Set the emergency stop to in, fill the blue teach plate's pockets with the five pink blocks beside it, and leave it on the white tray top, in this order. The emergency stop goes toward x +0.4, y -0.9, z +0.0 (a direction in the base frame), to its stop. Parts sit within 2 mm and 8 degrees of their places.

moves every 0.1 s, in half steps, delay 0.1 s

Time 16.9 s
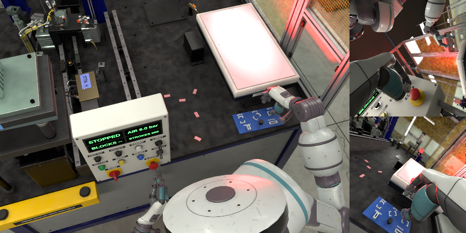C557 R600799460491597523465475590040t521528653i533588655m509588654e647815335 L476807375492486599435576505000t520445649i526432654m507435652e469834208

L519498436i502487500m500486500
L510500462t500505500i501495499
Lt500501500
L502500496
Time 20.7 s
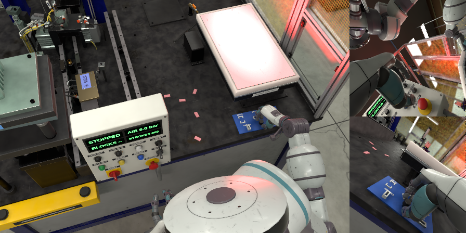C557 R602843467490596525462473588022t522535653i533577655m509578654e634826323 L482807358492486599435576505050t521477653i530407654m506407654e475827194

Rt500499500i500494500m500495500
Ri500494500m500495500
Ri500499500m500495500
Rt500499500m500495500
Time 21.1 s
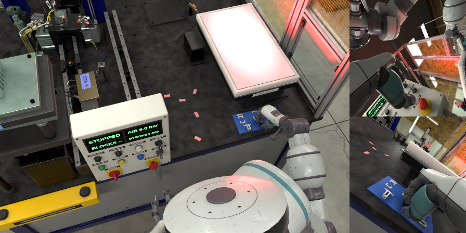C557 R602843467490596525462473588018t522534653i534572655m509572655e634826323 L482807358492486599435576505050t521477653i530407654m506407654e475827194

Ri500501499m500495500
Rt500501500i500498499m500500499
Rt501513497i499492498m500495497
Rt502521494i498488496m499492495
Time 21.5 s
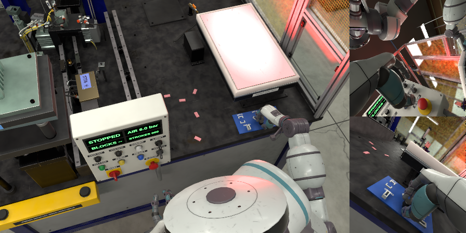C557 R602843467490596525462473588016t521534653i534572655m509569655e633826323 L482807358492486599435576505050t521477653i530407654m506407654e475827194

R502496499t501518496i498490497
R502490499t502520494i498489496m499492496
R500478500t502523493i497487495m500491496
R499466498t502526491i497485494m500490495
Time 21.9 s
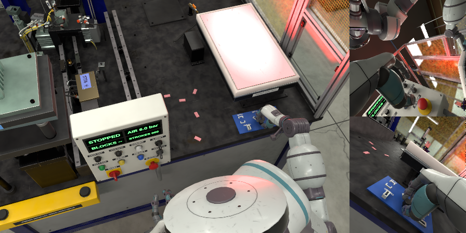C557 R602842467490596525462473589011t522537653i534571655m508567653e634825323 L482807358492486599435576505050t521477653i530407654m506407654e475827194

R499462498t503528490i496483493m500489494
R499470498t504531488i496481492m499487493
R500478500
hold
